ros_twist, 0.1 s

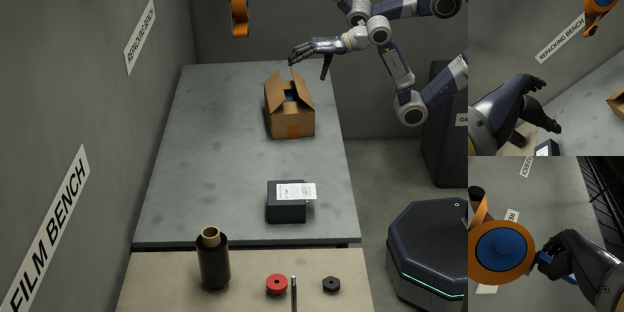R 807 -239 527, 98 -17 -14, 20 92 32, 16, tips 14 27 124, 22 58 124, 4 58 125, -13 59 120, -27 55 108. L 629 136 347, 50 -8 -86, -84 18 -51, 96, tips 15 9 124, 21 -103 125, 4 -102 125, -13 -103 122, -27 -100 105. Base. Camera 890 1716 1113, -1 -83 -56, -100 6 -8

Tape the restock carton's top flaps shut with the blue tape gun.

right_twist: {linear: {x: 0.046, y: -0.216, z: 0.050}, angular: {x: 0.35, y: -0.18, z: 0.01}}
right_gripper: {position: 0.001}
right_thumb: {thumb_x: 0.000, thumb_y: 0.000, thumb_z: 0.000}
right_index: {index_x: 0.000, index_y: 0.000, index_z: 0.000}
right_middle: {middle_x: 0.000, middle_y: 0.000, middle_z: 0.000}
right_ring: {ring_x: 0.000, ring_y: 0.000, ring_z: 0.000}
right_little: {little_x: 0.000, little_y: 0.000, little_z: 0.000}
left_twist: {linear: {x: 0.024, y: -0.148, z: -0.070}, angular: {x: 0.07, y: 0.34, z: -0.25}}
left_gripper: {position: 0.096}
left_thumb: {thumb_x: 0.000, thumb_y: 0.000, thumb_z: 0.000}
left_index: {index_x: 0.000, index_y: 0.000, index_z: 0.000}
left_middle: {middle_x: 0.000, middle_y: 0.000, middle_z: 0.000}
left_ring: {ring_x: 0.000, ring_y: 0.000, ring_z: 0.000}
left_little: {little_x: 0.000, little_y: 0.000, little_z: 0.000}
cmd_vel: {linear: {x: 0.000, y: 0.000}, angular: {z: 0.00}}
